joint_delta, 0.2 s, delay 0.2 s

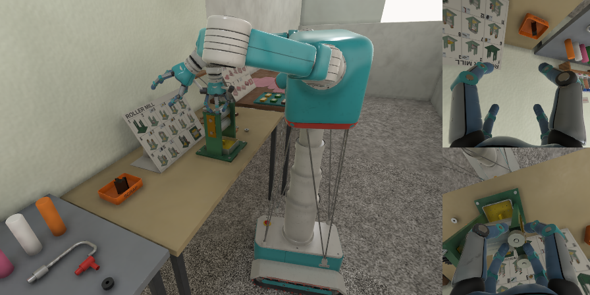R joints 94 15 -78 82 -87 85 -110, 412 51 246, 1 -1 -100, 97 26 1, 39, tips 0 -27 123, 26 0 123, 0 26 123, -27 0 123. L joints 97 67 -85 121 -128 75 -135, 546 237 381, 77 10 -63, -53 66 -54, 96, tips 0 55 123, 55 0 123, 0 -55 123, -55 0 123. Torso joints 491. Base. Camera 152 1015 619, 22 -84 -49, -97 -22 -6

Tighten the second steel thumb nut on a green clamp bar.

R494502505505492502016493t500504500i498500500m500497500r503500500 L500500500500500500500501t500501500i500500500r499500500 B500500500
